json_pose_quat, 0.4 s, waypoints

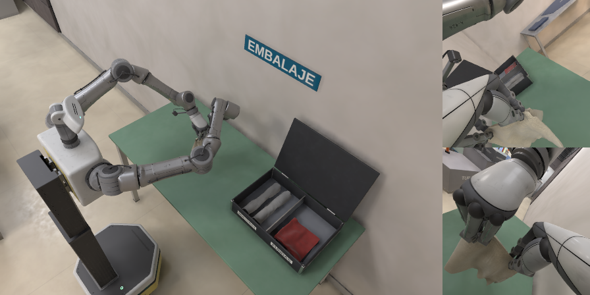R 751 -158 307, 3 2 -100, 0 100 2, 0, tips 16 38 135, 25 54 136, 5 55 136, -11 51 132. L 646 -157 307, 8 -1 -100, 0 100 -1, 0, tips 17 -41 135, 26 -52 135, 7 -54 137, -11 -52 132. Base. Camera -143 -1110 1603, 47 47 -75, 72 -69 2
{"right": {"position": [0.751, -0.158, 0.307], "rotation": [0.017, 0.002, 1.000, 0.008], "gripper": 0.000, "thumb": [0.016, 0.038, 0.135], "index": [0.025, 0.054, 0.136], "middle": [0.005, 0.055, 0.136], "ring": [-0.011, 0.051, 0.132]}, "left": {"position": [0.646, -0.157, 0.307], "rotation": [0.038, 0.001, 0.999, -0.006], "gripper": 0.000, "thumb": [0.017, -0.041, 0.135], "index": [0.026, -0.052, 0.135], "middle": [0.007, -0.054, 0.137], "ring": [-0.011, -0.052, 0.132]}, "base": [0.000, 0.000, 0.000]}

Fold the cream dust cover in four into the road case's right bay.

{"right": {"thumb": [0.020, 0.071, 0.122], "index": [0.020, 0.036, 0.127], "middle": [0.005, 0.045, 0.131]}, "left": {"position": [0.646, -0.158, 0.307], "thumb": [0.021, -0.074, 0.120], "index": [0.021, -0.037, 0.129], "middle": [0.006, -0.043, 0.131]}}
